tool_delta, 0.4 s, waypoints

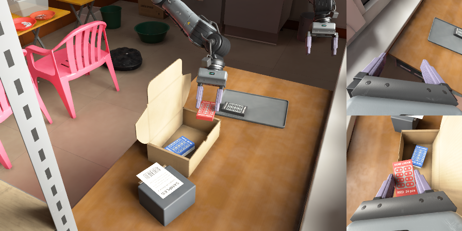R 111 628 892, -17 78 -60, -96 0 27, 53. L 623 614 1267, -9 74 -66, -99 0 13, 94. Base. Camera 761, 0 60 80, 100 1 0

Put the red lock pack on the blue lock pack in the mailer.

R553556560464500544487 L500500500 B500500500
